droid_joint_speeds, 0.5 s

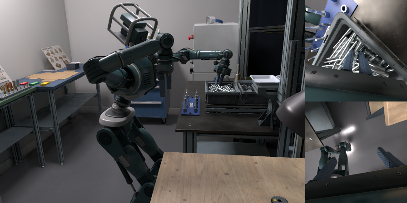R joints -1 107 31 116 -60 107 -144, 309 -368 1098, 0 0 -100, 0 -100 0, 110. L joints 95 54 -93 62 -75 106 132, 490 410 936, -27 -18 -95, 80 51 -32, 16. Torso joints 331. Base. Camera 575 -1472 1410, -27 91 -30, 96 27 -4

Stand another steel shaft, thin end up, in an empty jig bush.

[0.00, 0.00, 0.00, 0.00, 0.00, 0.00, 0.00, 0.00, 0.01, 0.01, 0.00, 0.01, 0.00, 0.01, 0.00, 1.00, 0.000, 0.000, 0.000, 0.000]
